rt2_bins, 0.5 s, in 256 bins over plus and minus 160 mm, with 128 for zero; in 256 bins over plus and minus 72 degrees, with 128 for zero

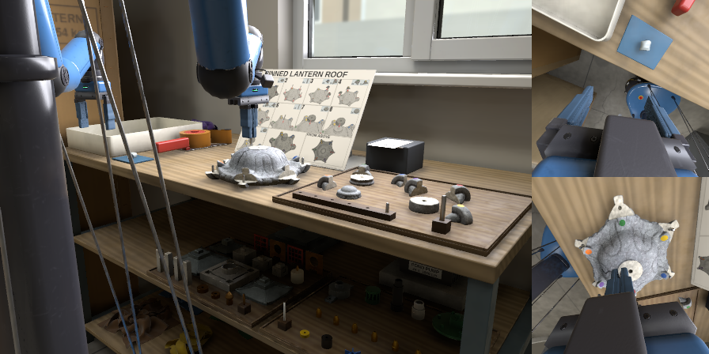R 493 -57 116, 0 0 -100, 94 -35 0, 5. L 438 414 121, 0 0 -100, 0 -100 0, 94. Base. Camera -498 -594 296, 87 43 -25, 44 -90 -1

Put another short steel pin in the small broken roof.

0 171 208 119 128 128 128 255 128 128 128 128 128 128 0 128 128 128
